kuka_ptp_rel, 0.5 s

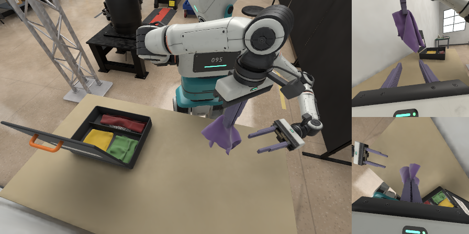R joints 127 7 -97 54 -58 109 31, 493 -57 401, 0 0 -100, 33 -95 0, 2. L joints 28 56 -36 98 145 -55 -87, 468 119 191, 16 -99 -6, -99 -16 0, 60. Torso joints 395. Base. Camera 746 -230 780, -61 4 -79, 10 99 -2

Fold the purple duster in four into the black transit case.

R: PTP_REL {A1 -0.07, A2 -0.29, A3 0.13, A4 -0.35, A5 -0.17, A6 0.15, A7 -14.95}
R: GRIP(4.0)
L: PTP_REL {A1 -3.97, A2 -5.39, A3 4.51, A4 -0.80, A5 -1.10, A6 -1.97, A7 -1.07}
L: GRIP(56.3)
SET_torso({t1 2.0})
